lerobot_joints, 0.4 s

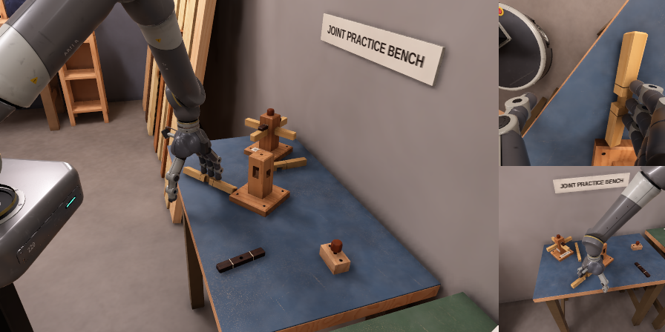R joints -42 44 24 108 -41 40 17, 310 463 39, 1 1 -100, 53 85 1, 140, tips 0 -83 176, 30 81 178, 0 81 178, -30 81 178. Torso joints 796. Camera 545 -449 631, -6 87 -50, 100 8 2
{"j1.pos": -42.0, "j2.pos": 43.6, "j3.pos": 24.4, "j4.pos": 107.6, "j5.pos": -41.0, "j6.pos": 40.1, "j7.pos": 17.4, "grip.pos": 92, "thumb_x.pos": 0.0, "thumb_y.pos": -82.6, "thumb_z.pos": 175.7, "index_x.pos": 30.3, "index_y.pos": 80.7, "index_z.pos": 177.7, "middle_x.pos": 0.0, "middle_y.pos": 80.8, "middle_z.pos": 177.8, "ring_x.pos": -30.3, "ring_y.pos": 80.7, "ring_z.pos": 178.0, "t1.pos": 796.5}

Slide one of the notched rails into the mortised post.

{"j1.pos": -42.2, "j2.pos": 45.5, "j3.pos": 24.6, "j4.pos": 104.3, "j5.pos": -41.0, "j6.pos": 43.0, "j7.pos": 15.3, "grip.pos": 92, "thumb_x.pos": 0.0, "thumb_y.pos": -82.4, "thumb_z.pos": 175.8, "index_x.pos": 30.3, "index_y.pos": 79.8, "index_z.pos": 178.7, "middle_x.pos": 0.0, "middle_y.pos": 80.6, "middle_z.pos": 178.6, "ring_x.pos": -30.3, "ring_y.pos": 80.6, "ring_z.pos": 178.5, "t1.pos": 796.3}
